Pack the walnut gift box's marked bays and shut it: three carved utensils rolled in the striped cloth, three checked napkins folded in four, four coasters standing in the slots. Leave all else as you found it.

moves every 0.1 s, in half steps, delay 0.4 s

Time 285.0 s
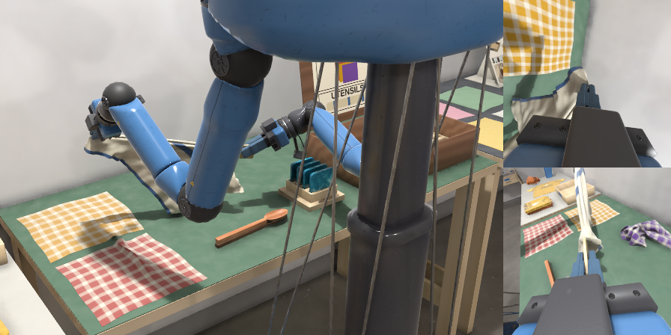C526 R496678649412542479477500597009e583665591 L400654626456564563463423552002e475660543

L489496496
L485496495
L481496494
L479496494
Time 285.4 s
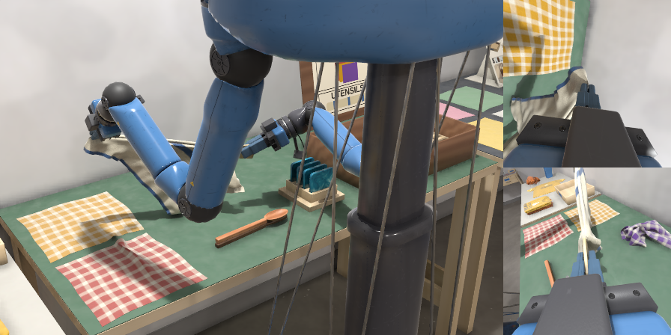C526 R496678649412542479477500597009e583665591 L400654626456564563463423552002e475660543

L481496494
L483496495
L484496497
hold
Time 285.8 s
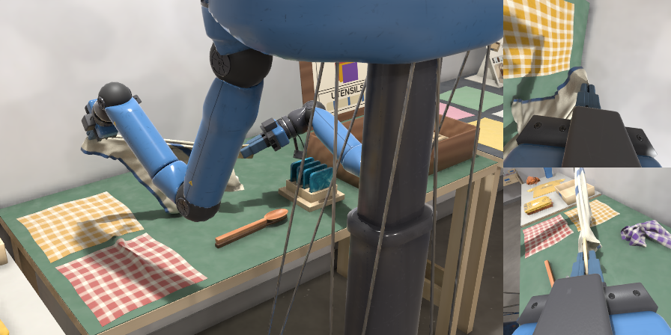C526 R496678649412542479477500597009e583665591 L398654626456564563463423552002e473659544

L494496498
hold
hold
hold
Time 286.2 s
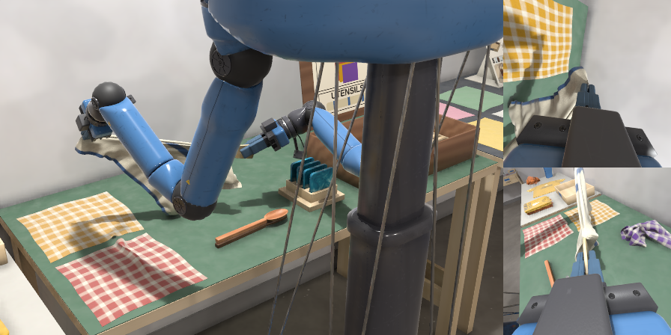C526 R496678649412542479477500597009e583665591 L395654625456564563463423552002e471659544

L496498499
L492498498
L489496496
L485496495
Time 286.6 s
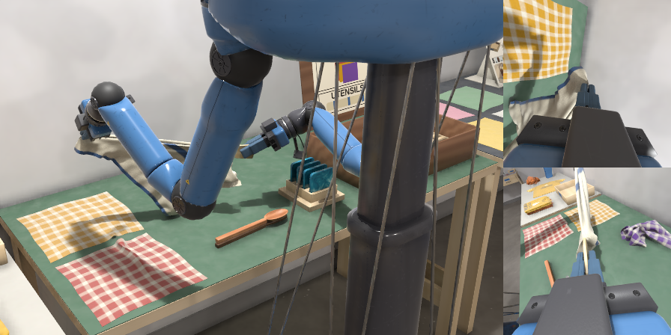C526 R496678649412542479477500597009e583665591 L394653625456564563463423552002e471658544

L483496495
L479496494
L479496494
L481496494
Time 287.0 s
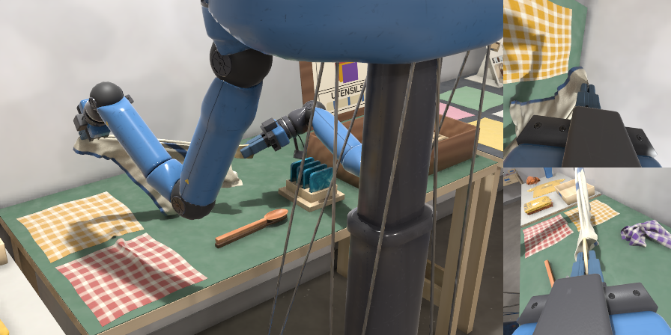C526 R496678649412542479477500597009e583665591 L393653625456564563463423552002e471658544

L487496496
L490496497
L492496498
hold
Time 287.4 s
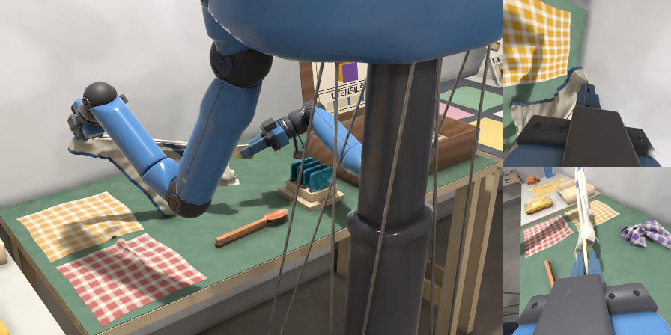C526 R496678649412542479477500597009e583665591 L390653624456564563463423552002e469657545

hold
hold
hold
hold
